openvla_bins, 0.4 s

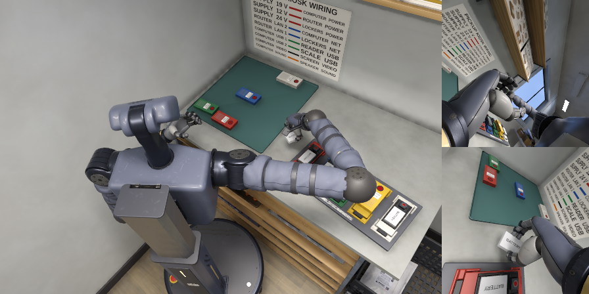R 297 -50 1300, 14 57 81, -37 -72 58, 34, tips 15 21 124, 24 71 125, 6 71 125, -10 43 56, -22 42 51. L -113 -73 1158, 64 21 -74, -44 89 -13, 52, tips 15 -14 124, 21 -80 125, 4 -80 125, -12 -81 122, -27 -83 109. Base. Camera 1154, -15 -58 -80

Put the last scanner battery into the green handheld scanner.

192 167 88 124 111 105 52 128 128 128 128 128 128 128 128 128 128 128 128 128 128 128 128 128 128 128 128 128 138 128 128 128 128 128 128 128 128 128 128 128 128 128 128 128 128 128 128
